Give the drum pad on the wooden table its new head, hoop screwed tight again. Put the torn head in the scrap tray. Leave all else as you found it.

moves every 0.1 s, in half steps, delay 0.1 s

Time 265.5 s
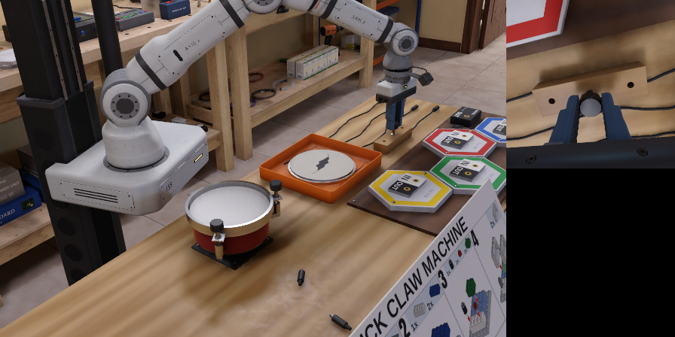C528 R586654584500600500425500434023e501558572

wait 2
R500472500
R498444499
R485416490500498500500
R472406481500496500500
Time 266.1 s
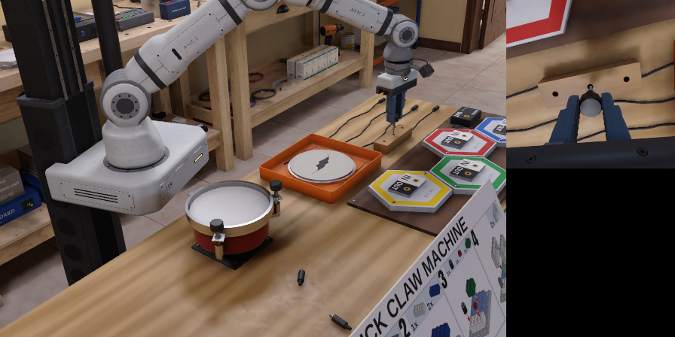C528 R585644583500600500425500434023e498554571

R461400471500494500500
R454404467498492501500
R440422456498492501500
R428442447501492502500
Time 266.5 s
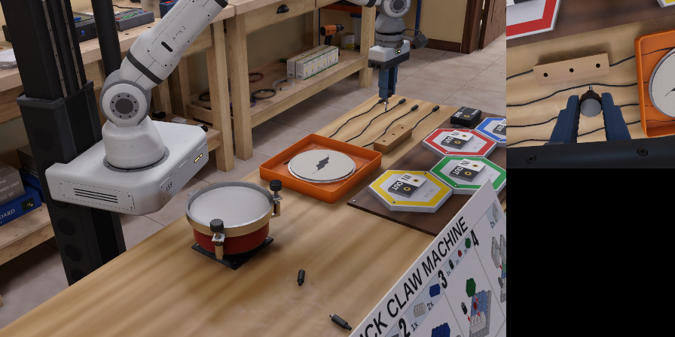C528 R575625577501600499429500430023e486540567

R415468440501492502500
R410488437501494502500
R410500435500494500500
R409500431500494500500
